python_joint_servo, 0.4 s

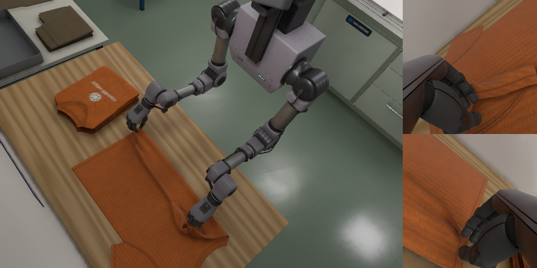R joints -6 -4 106 -4 -61 -1, 453 -248 61, 3 0 -100, 100 0 3, 12, tips 15 33 124, 22 60 126, 5 60 126, -12 61 121, -31 62 109. L joints 5 -3 95 -3 -60 -1, 519 251 68, 4 0 -100, -100 1 -4, 12, tips 15 -33 124, 22 -60 125, 5 -61 125, -12 -61 122, -31 -62 109. Torso joints 554. Base. Camera 928 443 1362, -45 -31 -84, -74 65 16
right.servo_j([-0.104, -0.077, 1.846, -0.061, -1.065, -0.019])
right.gripper.move(0.012)
right.move_thumb(0.015, 0.033, 0.124)
right.move_index(0.022, 0.060, 0.126)
right.move_middle(0.005, 0.060, 0.126)
right.move_ring(-0.012, 0.061, 0.121)
right.move_little(-0.031, 0.062, 0.109)
left.servo_j([0.079, -0.054, 1.663, -0.048, -1.056, -0.012])
left.gripper.move(0.012)
left.move_thumb(0.015, -0.033, 0.124)
left.move_index(0.022, -0.060, 0.125)
left.move_middle(0.005, -0.061, 0.125)
left.move_ring(-0.012, -0.061, 0.122)
left.move_little(-0.031, -0.062, 0.109)
torso.move(0.554)
base.move(0.000, 0.000, 0.000)

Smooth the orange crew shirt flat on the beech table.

right.servo_j([-0.105, -0.074, 1.828, -0.059, -1.047, -0.017])
right.move_thumb(0.014, 0.033, 0.124)
right.move_middle(0.005, 0.060, 0.125)
left.servo_j([0.081, -0.055, 1.641, -0.049, -1.037, -0.011])
left.move_index(0.022, -0.061, 0.125)
left.move_middle(0.005, -0.061, 0.126)
